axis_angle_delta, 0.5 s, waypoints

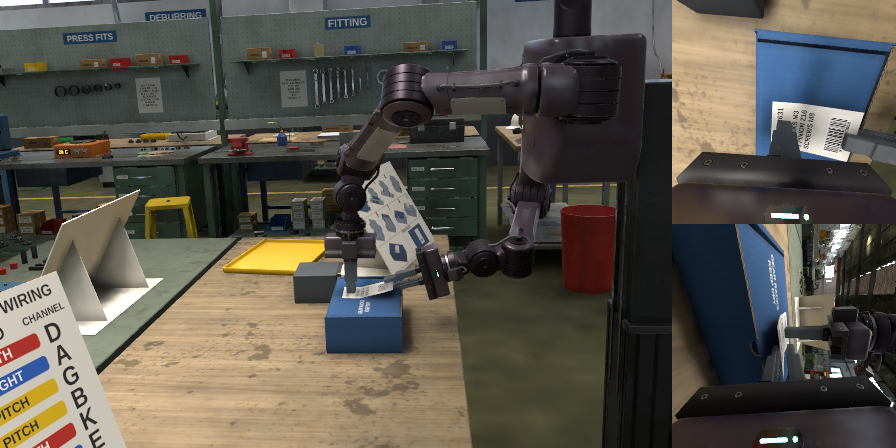R 423 -26 100, 97 2 -25, 25 0 97, 8. L 511 -23 92, 2 1 -100, -100 -2 -2, 0. Base. Camera 353 1417 575, 12 -97 -23, -99 -12 -5

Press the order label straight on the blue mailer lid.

right position: -0.1 0.0 0.0; rotation: 0.31 0.46 0.84 0.1; gripper: 1.3
left position: 0.0 0.0 -0.5; rotation: 0.82 0.35 0.46 0.1
base: 0.0 0.0 0.0
